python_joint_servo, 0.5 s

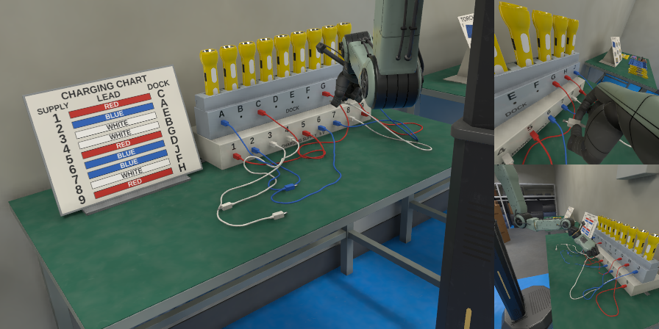R joints 49 3 93 -6 -53 47, 466 -419 139, 42 4 -90, 7 -100 -1, 1, tips 22 41 128, 25 68 131, 8 55 76, -14 51 67. Torso joints 828. Base. Camera -315 828 599, 63 -67 -40, -75 -66 -7
arm.servo_j([0.861, 0.054, 1.629, -0.105, -0.933, 0.821])
arm.gripper.move(0.001)
arm.move_thumb(0.022, 0.041, 0.128)
arm.move_index(0.025, 0.068, 0.131)
arm.move_middle(0.008, 0.055, 0.076)
arm.move_ring(-0.014, 0.051, 0.067)
torso.move(0.828)
base.move(0.000, 0.000, 0.000)

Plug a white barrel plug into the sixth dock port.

arm.servo_j([0.657, 0.333, 1.218, -0.557, -1.002, 1.531])
arm.gripper.move(0.000)
arm.move_thumb(0.025, 0.061, 0.118)
arm.move_index(0.028, 0.049, 0.118)
arm.move_ring(-0.013, 0.051, 0.068)
